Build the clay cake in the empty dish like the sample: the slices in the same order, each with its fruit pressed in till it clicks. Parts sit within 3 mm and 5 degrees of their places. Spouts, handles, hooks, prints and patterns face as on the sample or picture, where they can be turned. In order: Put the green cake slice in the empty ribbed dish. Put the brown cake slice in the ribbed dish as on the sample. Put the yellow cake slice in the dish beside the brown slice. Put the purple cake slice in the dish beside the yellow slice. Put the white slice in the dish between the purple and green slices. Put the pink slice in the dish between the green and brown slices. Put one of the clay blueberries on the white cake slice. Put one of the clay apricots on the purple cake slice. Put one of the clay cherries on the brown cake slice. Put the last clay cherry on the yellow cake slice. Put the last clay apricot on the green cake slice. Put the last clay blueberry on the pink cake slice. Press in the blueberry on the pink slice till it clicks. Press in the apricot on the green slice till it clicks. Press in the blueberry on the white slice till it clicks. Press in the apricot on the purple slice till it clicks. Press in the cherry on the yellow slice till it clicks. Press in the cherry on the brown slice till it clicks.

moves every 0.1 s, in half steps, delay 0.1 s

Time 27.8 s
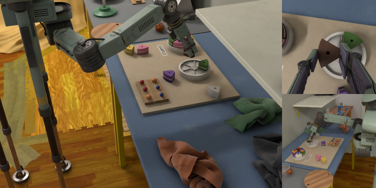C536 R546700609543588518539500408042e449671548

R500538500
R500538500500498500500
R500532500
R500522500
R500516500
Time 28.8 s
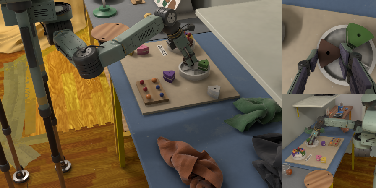C536 R546711609543588519540500408042e447676547

R500500500500500500508
hold
hold
R500498500
R500484500
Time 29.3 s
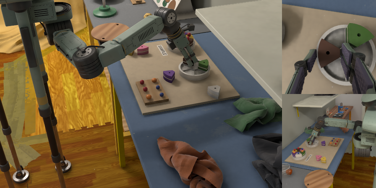C536 R546711609543588519540500408050e447676547

R498468501500502500500
R489462507500506500500
R479466514500510500505
R459480525500520500500
R441494534500530500500
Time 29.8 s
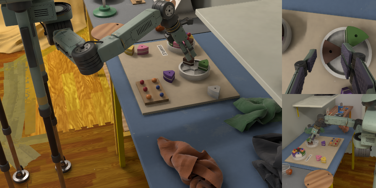C536 R543703611544588517536500407050e447672547

R432498541500534500500
R430498541500534500500
R428500542501536502500e503466510
R428500542501536502500
R429502544501536502500
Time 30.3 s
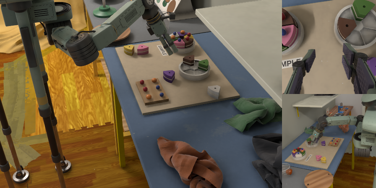C536 R525702621547588502505500400055e444662548

R431502543501534502500
R429500546501536502500
R429500544500536500500
R430500541501536502500e550478543
R431500543501536502500e563488550
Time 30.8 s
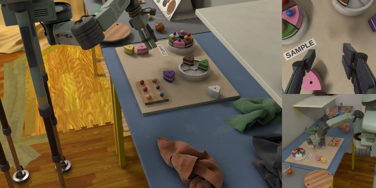C536 R505703633546588486471500404055e450649556

R433502543501536502500e553470560
R431502543501536502500e543454567
R431508543501534502500e540452574
R434516540501534502500e548474574
R450520532501526502500e552506557
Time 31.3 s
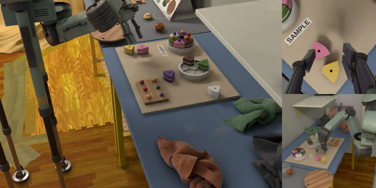C536 R486703645539588472441500419055e463640572

R468518521501516502500e537510540
R486510508501508502500e513502519
Re504500507
R501500502
hold
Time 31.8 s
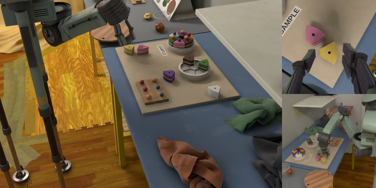C536 R479707649534588467430500428055e471641581

hold
hold
R503512497
R505526497500502500500
R503528497
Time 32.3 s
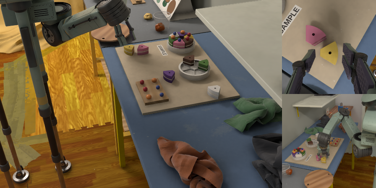C536 R479709649534588467430500428055e471641581

R503524497
R501516498
hold
R500502500
R502502499500500500479
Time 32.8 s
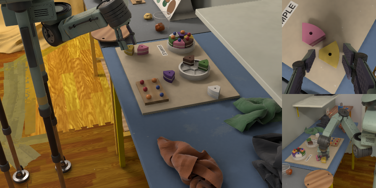C536 R480713649533588467430500429055e472643581

hold
R500500500
hold
hold
hold
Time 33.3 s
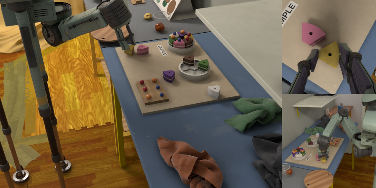C536 R480713649533588467430500429042e472643581

hold
R500498500500500500490
hold
R500500500
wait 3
R500482500
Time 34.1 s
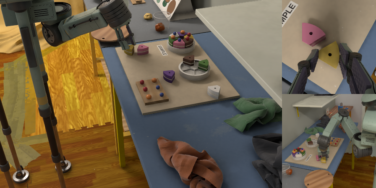C536 R480713649533588467430500429041e472643581

R501460498
R512438491500506500500
R528426480500512500500e474486480
R551434466500522500500e474494474
R572456450498530501500e478500473
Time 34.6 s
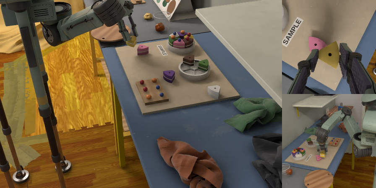C536 R484699646531589466425500433041e467640577

R582478441498534499500
R587494438499536498500
R587500438499536498500
R587502438499536498500
R589502437499538498500
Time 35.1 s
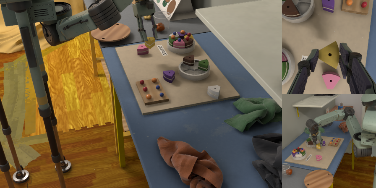C536 R506695630517589457408499461041e463641572

R589502437498536499500
R589500437498536499500e521516511
R587502438499536498500
R585506438499536498500
R582510441497534497500
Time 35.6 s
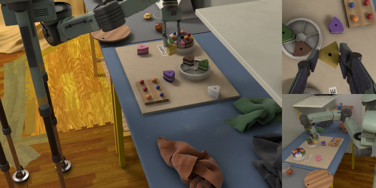C536 R530695612501589454400499496041e468644574

R563510457497524497500
R540508473499516498500
R519506487499508498500
R507504496
hold
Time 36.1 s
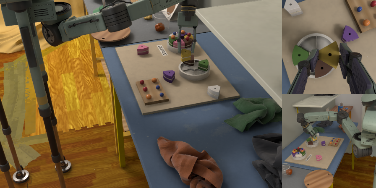C536 R542697604493588454401500513041e473648579

hold
R500508500500498500500
R500516500
R500528500
R500540500
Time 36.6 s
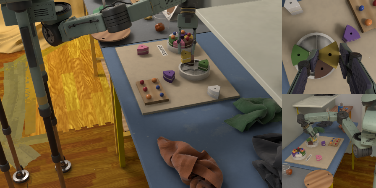C536 R542699604494588454401500512041e473648578

R500540500
R500532500
R500522500
R500514500
R500508500
